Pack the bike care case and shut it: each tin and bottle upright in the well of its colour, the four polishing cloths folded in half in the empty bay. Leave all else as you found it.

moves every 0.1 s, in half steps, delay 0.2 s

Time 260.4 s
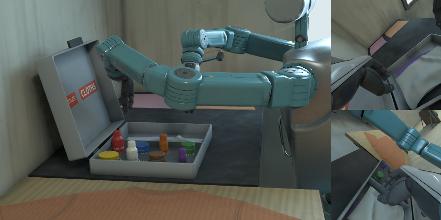C515 R518600645500600500469500405023t515528625i521566625m504565625e563560727 L468600655500600500487500401022t515472625i521434626m504435626e510571584

R509498529500508500500t500490500i500510500m500511500
R514498546500514500500t500485500i500515500m500515500
R519496559500516500500t500482500i500517500m500517500e529482562
R523496573499520498500t500481500i500518500m500518500e537482571
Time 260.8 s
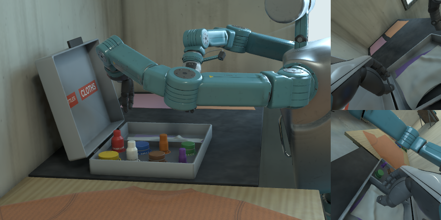C515 R520600650499600500464500407041t515519625i521575625m504575626e565559734 L468600655500600500487500401022t515472625i521434626m504435626e510571584

R525496585499524498500t500481500i500518500m500518500e546482576
R527496588500526500500t501482499i500518500m500518500
R529496589502526499500t501486498i500513499m500514500
R529496588501526497500
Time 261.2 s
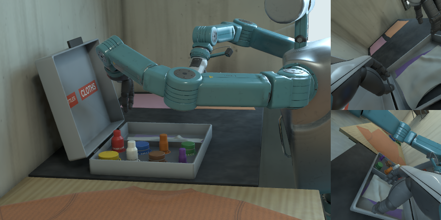C515 R525599668499600499449499414088t515495625i521598625m504598626e575555750 L468600655500600500487500401022t515472625i521434626m504435626e510572584

R527496588501526497500t500497499e565492565
R527496588502524499500e569492559 Le500494500
R529498588500526500500e569500554
R528502586499528498500e569504550 L500500500501500502500
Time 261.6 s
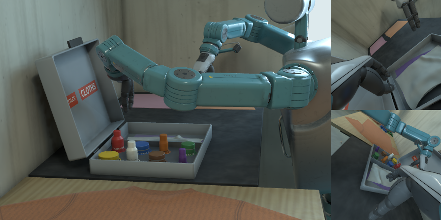C515 R531598687500600500433500425096t515488623i521606624m504606626e589554764 L468600655500600500487500401022t515472625i521434626m504435626e510571584

R527508584501530497500e570506545
R526510582502532499500e569504537
R526510580502534499500e570508535 L500498500
R528512579500534500500e570512530
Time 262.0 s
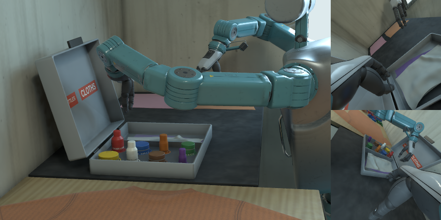C515 R537600705500600500418500442096t515488623i521605624m504606626e604555774 L468601655500600500487500401022t515472625i521434626m504435626e510571584

R526514580500532500500
R526512582502532499500
R528512581501534497500
R528514579501534497500
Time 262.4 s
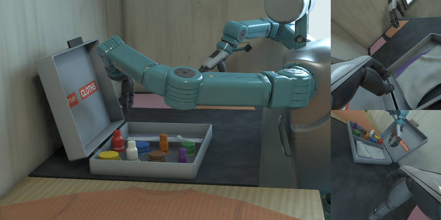C515 R543602723500600500407500464096t515488623i521605624m504606626e619559780 L468600655499600500487500401022t515472625i521434626m504435626e510571584

R526514580500532500500
R526514580500532500500e561522508
R526514580502534499500e558520505
R527514578502534499500e552520501
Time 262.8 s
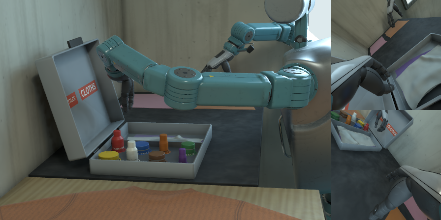C515 R548605740500600499401500488096t515488623i521605624m504606626e633564783 L468600655499600500487500401022t515472625i521434626m504435626e510571584

R523520573500532500500e548522500
R520534567500526500500
R517548558502520499500
R512552545502514499500
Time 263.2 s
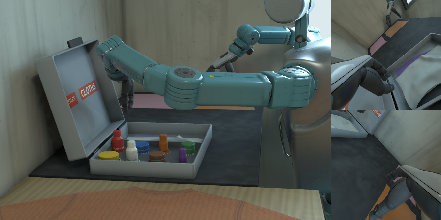C515 R553610756500600499401500511096t515488623i521605624m504606626e644569783 L468600655499600500487500401022t515472625i521434626m504435626e510571584

R507548529502508499500
R505536517500506500500
R503524512
R500512506
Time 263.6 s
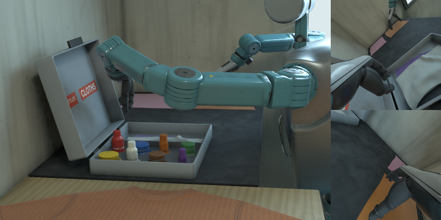C515 R555620763500600500402501519096t515488623i521605624m504606626e648573783 L468600655499600500487500401022t515472625i521434626m504435626e510571584

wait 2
R500500500
R500502500
R501514502
R501526504503502501500
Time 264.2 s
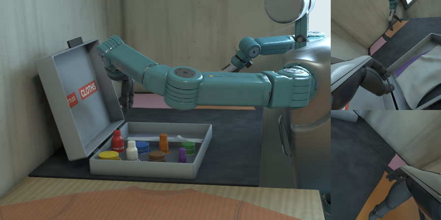C515 R555622764500600500402500520096t515488623i521605624m504606626e649574783 L468600655499600500487500401022t515472625i521434626m504435626e510571584

R501530504
R501526502
R500522500
R500516500
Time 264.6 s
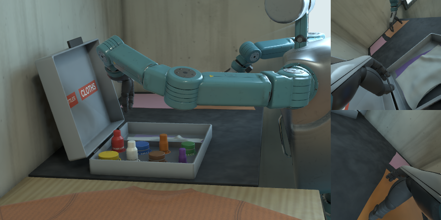C515 R556627765500600501402500521096t515488623i521605624m504606626e649575783 L468600655499600500487500401022t515472625i521434626m504435626e510571584

R500510500
R500508500
hold
hold
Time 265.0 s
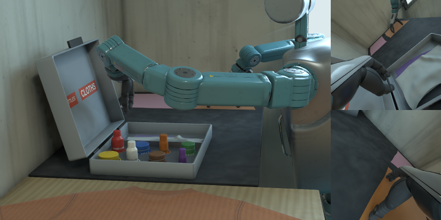C515 R556630765500600501402499521096t515488623i521605624m504606626e649575783 L468600655499600500487500401022t515472625i521434626m504435626e510571584

R498502494497498499500
R497502488
R495502483m501501499
R495502476
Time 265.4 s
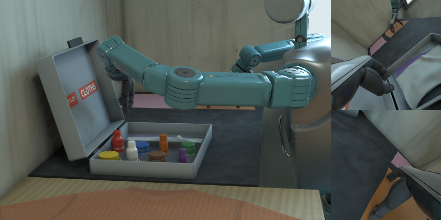C515 R555630764499600500402499520096t515488623i521605624m503606626e648575783 L468600655499600500487500401022t515472625i521434626m504435626e510571584

R493502473
R493502471
R493502471
R493502471m501500501e477488503
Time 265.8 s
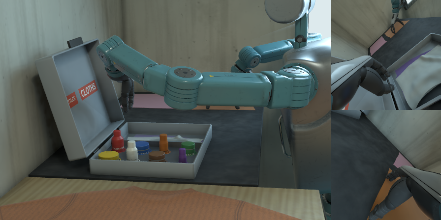C515 R554630759500600500402500520096t515488623i521605624m504607624e645575784 L468600655499600500487500401022t515472625i521434626m504435626e510571584

R493500473
R495500476m502499501 L500500500
R497502486
hold
